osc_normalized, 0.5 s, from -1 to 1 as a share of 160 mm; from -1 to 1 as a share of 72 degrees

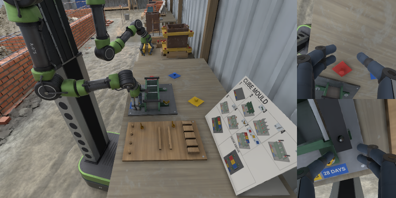R 354 -20 899, 11 1 -99, 5 -100 0, 44, tips 0 -33 146, 12 28 147, -12 28 146. L 254 529 1012, 0 0 -100, 87 50 0, 39, tips 0 29 145, 12 -27 147, -12 -28 147. Base. Camera 637 -702 1500, -25 76 -60, 96 27 -6

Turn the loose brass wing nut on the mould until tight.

[-0.201, 0.142, -0.003, 0.000, 0.000, 0.000, 0.39, 0.000, 0.015, -0.005, 0.000, 0.000, 0.000, 0.000, 0.000, 0.000, -0.001, -0.005, 0.003, 0.000, 0.000, 0.000, 0.38, 0.000, 0.000, 0.000, 0.000, 0.000, 0.000, 0.000, 0.000, 0.000, 0.000, 0.000, 0.000]
